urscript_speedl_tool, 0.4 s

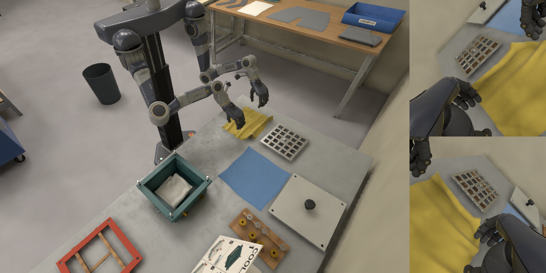R 120 844 807, 0 100 0, 87 0 -50, 48, tips 15 15 124, 21 78 125, 4 78 125, -13 79 121, -28 81 109. L 259 844 963, 0 100 0, -56 0 83, 48, tips 15 -15 124, 21 -78 126, 4 -78 125, -12 -79 122, -28 -81 110. Base. Camera 916, -4 76 65, 100 5 0

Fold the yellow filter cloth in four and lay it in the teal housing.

speedl(in_tool([-0.035, 0.074, 0.045, 0.00, 0.00, 0.00]), a=5) # right
rq_move(127) # right
set_thumb([0.000, 0.000, 0.000]) # right
set_index([0.000, 0.000, 0.000]) # right
set_middle([0.000, 0.000, 0.000]) # right
set_ring([0.000, 0.000, 0.000]) # right
set_little([0.000, 0.000, 0.000]) # right
speedl(in_tool([0.006, -0.085, 0.047, -0.01, 0.00, 0.00]), a=5) # left
rq_move(126) # left
set_thumb([0.000, 0.000, 0.000]) # left
set_index([0.000, 0.000, 0.000]) # left
set_middle([0.000, 0.000, 0.000]) # left
set_ring([0.000, 0.000, 0.000]) # left
set_little([0.000, 0.000, 0.000]) # left
set_base([0.000, 0.000, 0.000])
